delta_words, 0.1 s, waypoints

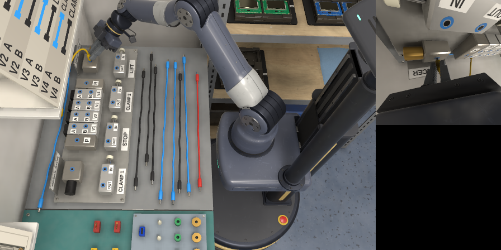R -312 1002 832, -66 65 -38, 50 1 -86, 11. Base. Camera 1073, 3 88 48, 100 -4 0

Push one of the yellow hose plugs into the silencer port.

R down 16 tipaway 0 close 11 B500500500
